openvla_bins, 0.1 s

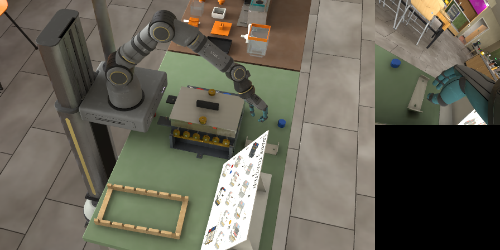R 271 -35 1720, 1 63 78, 82 44 -36, 21, tips 13 23 104, 18 56 105, 4 56 106. Base. Camera 1458, -3 -64 -77

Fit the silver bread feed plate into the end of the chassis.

143 142 135 128 119 118 67 128 128 128 128 128 128 128 128 128 128 128 128
